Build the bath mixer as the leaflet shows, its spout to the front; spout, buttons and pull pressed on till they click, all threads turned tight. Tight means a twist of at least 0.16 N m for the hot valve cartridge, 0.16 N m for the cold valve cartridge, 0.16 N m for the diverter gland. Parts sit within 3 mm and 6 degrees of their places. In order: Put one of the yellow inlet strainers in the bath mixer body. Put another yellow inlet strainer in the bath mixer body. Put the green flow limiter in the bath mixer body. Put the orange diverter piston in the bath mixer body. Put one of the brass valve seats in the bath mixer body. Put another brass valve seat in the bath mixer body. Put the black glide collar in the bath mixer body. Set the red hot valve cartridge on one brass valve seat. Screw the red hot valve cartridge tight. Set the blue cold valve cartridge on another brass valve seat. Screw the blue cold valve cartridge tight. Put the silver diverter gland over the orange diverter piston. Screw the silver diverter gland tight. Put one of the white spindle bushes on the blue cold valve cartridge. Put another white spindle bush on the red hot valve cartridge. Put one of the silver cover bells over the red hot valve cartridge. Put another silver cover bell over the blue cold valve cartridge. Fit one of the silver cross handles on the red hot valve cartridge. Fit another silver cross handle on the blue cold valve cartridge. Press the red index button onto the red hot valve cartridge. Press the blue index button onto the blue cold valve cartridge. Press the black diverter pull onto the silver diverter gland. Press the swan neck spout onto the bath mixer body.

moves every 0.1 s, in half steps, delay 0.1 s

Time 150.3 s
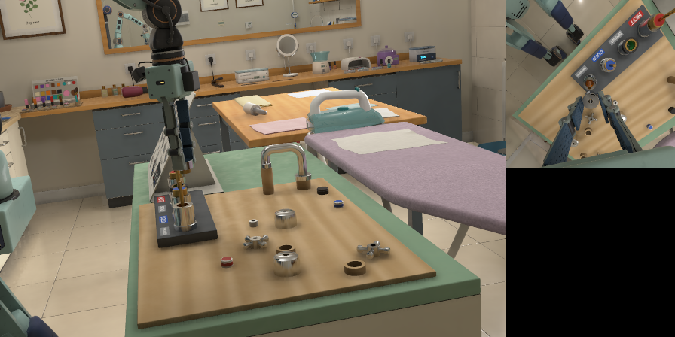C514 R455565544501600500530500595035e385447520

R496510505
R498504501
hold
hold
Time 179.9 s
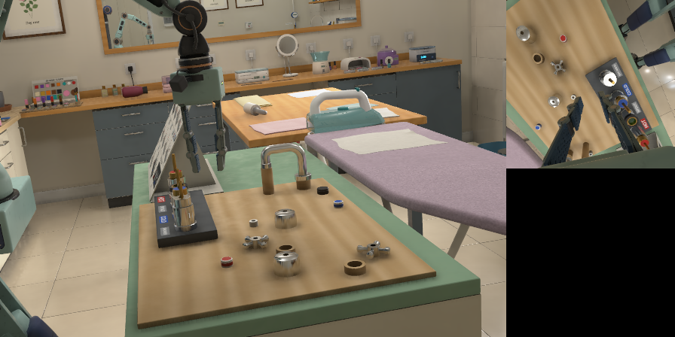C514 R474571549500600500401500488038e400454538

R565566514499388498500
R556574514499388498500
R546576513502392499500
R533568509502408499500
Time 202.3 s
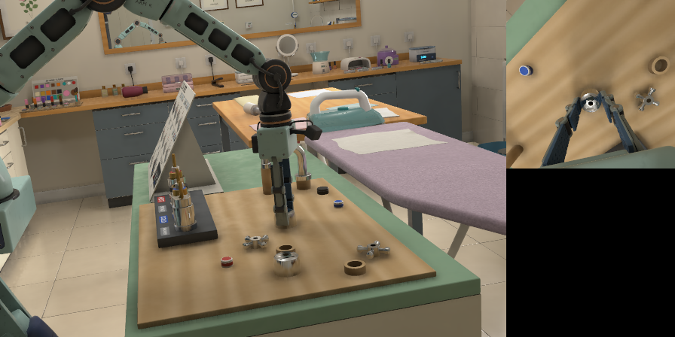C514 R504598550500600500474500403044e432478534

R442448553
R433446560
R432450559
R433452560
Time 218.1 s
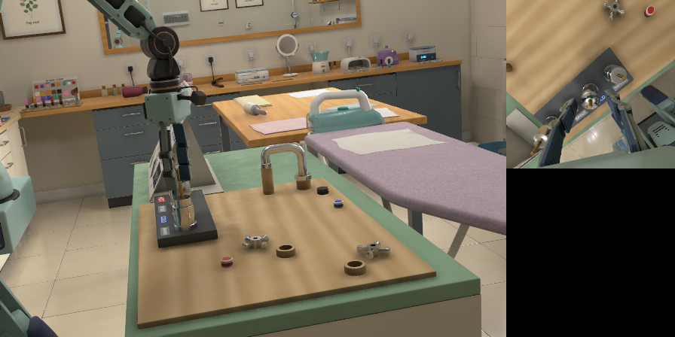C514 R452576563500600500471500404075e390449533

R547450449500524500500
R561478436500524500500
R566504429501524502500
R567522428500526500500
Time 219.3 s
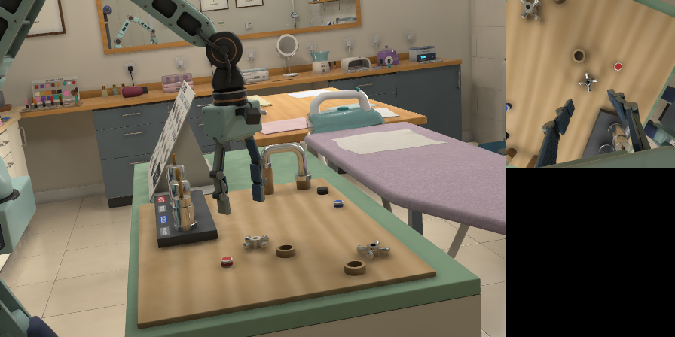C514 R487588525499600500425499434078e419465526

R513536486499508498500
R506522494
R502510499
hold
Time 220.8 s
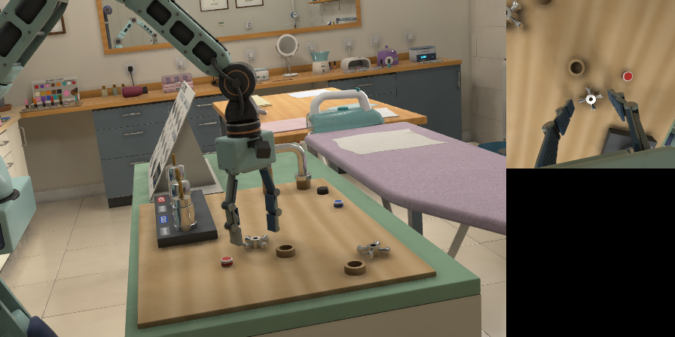C514 R490599522500600500422500438078e425470526

R500518500
R500510500500500500500
hold
hold
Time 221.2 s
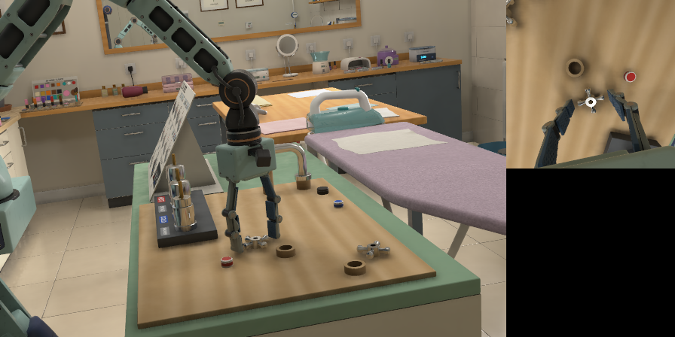C514 R490602522500600500421500438078e426471526

R500500500500500500471
hold
hold
hold
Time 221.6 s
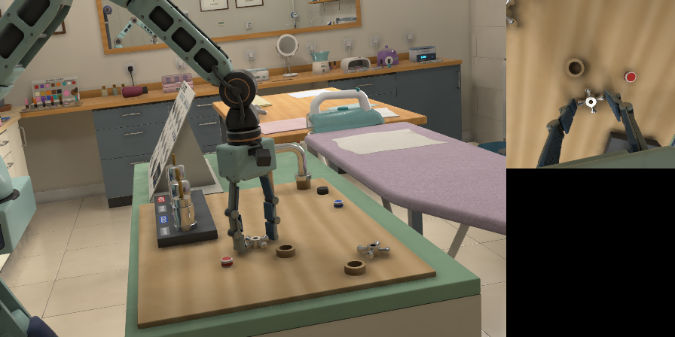C514 R490602522500600500421500438057e426471526

hold
hold
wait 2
R492484511500496500500
R485468527500492500500
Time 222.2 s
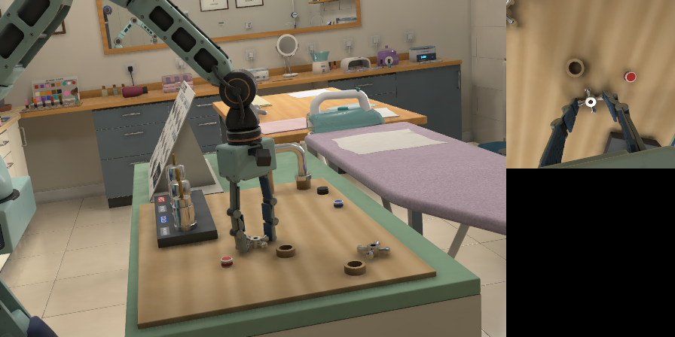C514 R490602522500600500421500438057e426470526

R471454551500482500500
R461448570500474500500
R457448579500470500500
R455448580499468503500
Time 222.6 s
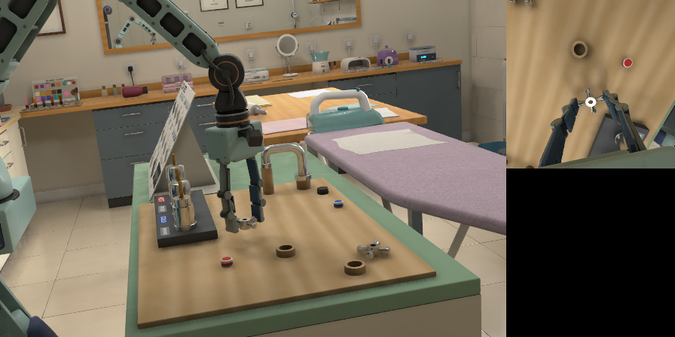C514 R483592534501600500432501427057e416462530

R456452582499466503500
R455452583501468502500
R453454584501468502500
R454456581500468500500
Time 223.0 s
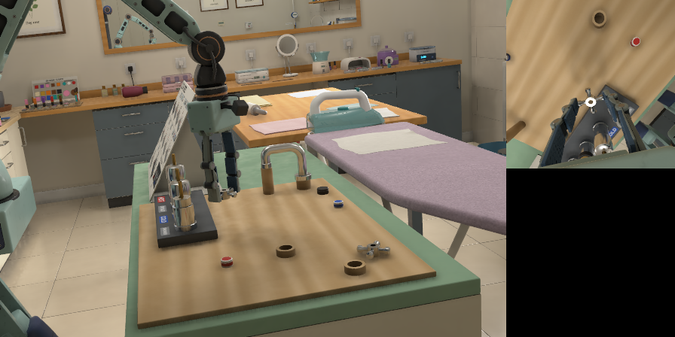C514 R473581552500600500452500412057e405456534

R456458582500468500500
R454458585501468502500
R452458586501468502500
R453462584501468502500
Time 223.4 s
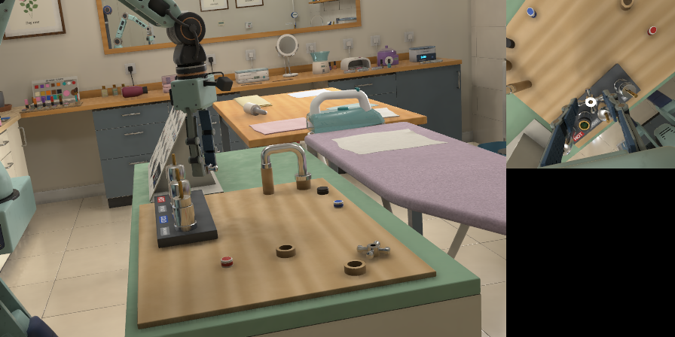C514 R463572570500600500474500403057e397452537

R452464586501468502500
R451468589500468500500
R451472589500468500500
R452482586501468502500
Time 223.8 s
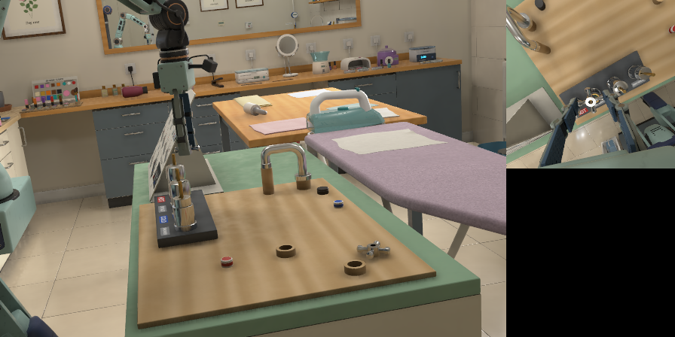C514 R452564589500600500498500400057e392451541

R460498573501474502500
R470512553500482500500
R482518533502490499500
R492518514
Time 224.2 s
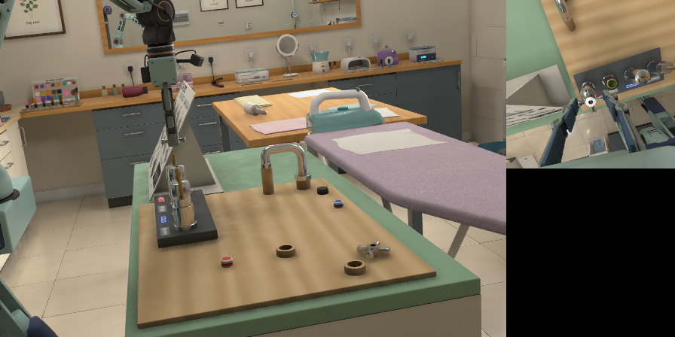C514 R445564603500600499516499401057e393453545

R498512501
hold
hold
hold
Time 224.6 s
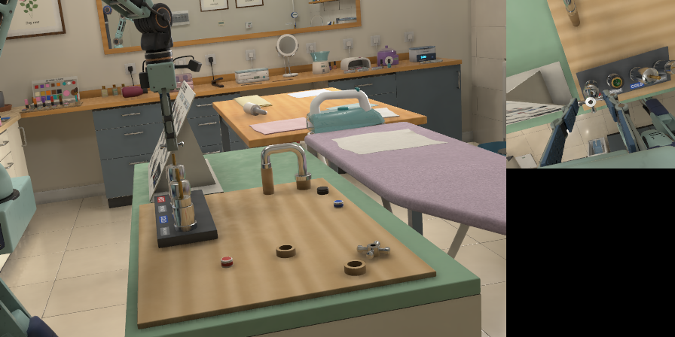C514 R444567603500600500516500401057e394453545

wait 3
R502508499
R501514497
R501518497
R499516498
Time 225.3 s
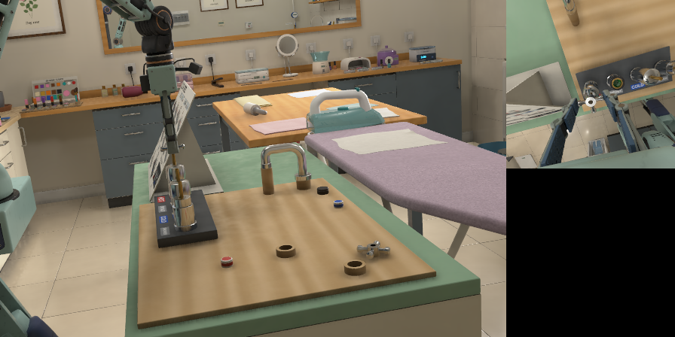C514 R444569603500600500516500401057e395454546

R499510498
hold
hold
hold
R500516500
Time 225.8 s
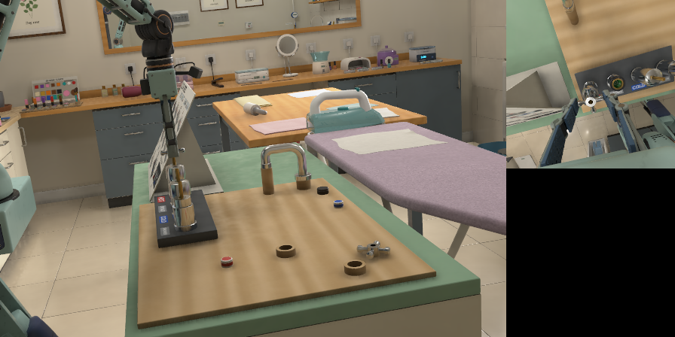C514 R444570603500600500516500401057e395454546

R500532500
R500530500
R500516500
R500506500
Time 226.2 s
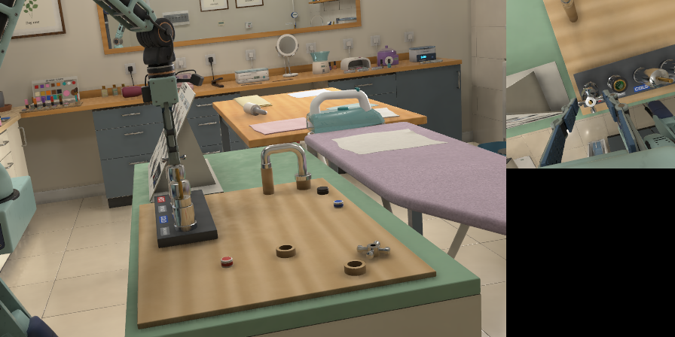C514 R444576603500600500516500401057e397455548

hold
hold
R500500500500500500513
hold
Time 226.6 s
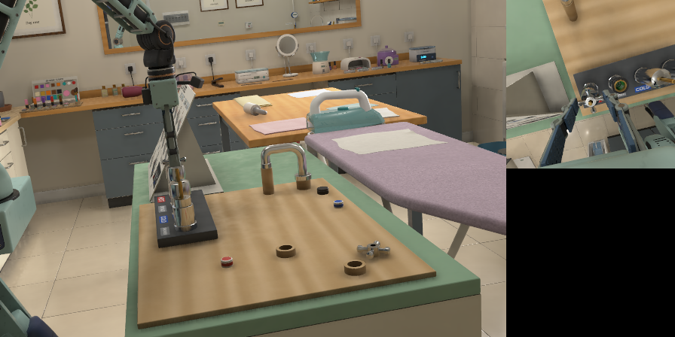C514 R444576603500600500516500401058e397455548

hold
hold
hold
hold
R500478500
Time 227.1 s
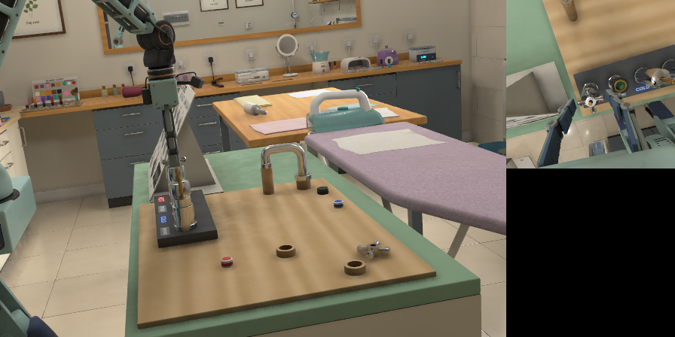C514 R444576603500600500516500401070e397455548

R504456495
R524450473500506500500
R549458448500510500500
R566478429499510498500
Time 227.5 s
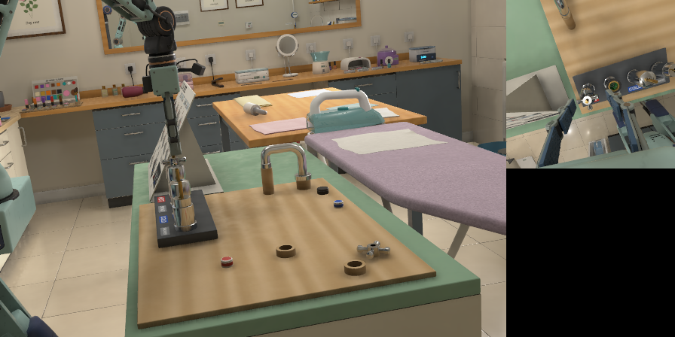C514 R450567597501600500512500401070e395453543

R572494423501512497500
R572506423501512497500
R573510422499512498500
R572514421499512498500
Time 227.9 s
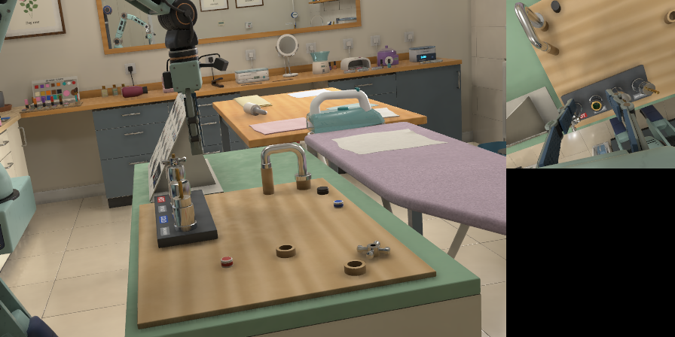C514 R465567580502600500504500400070e399454539

R571516422498512497500
R571518422500512496500
R570520424500510496500
R572520423498512497500
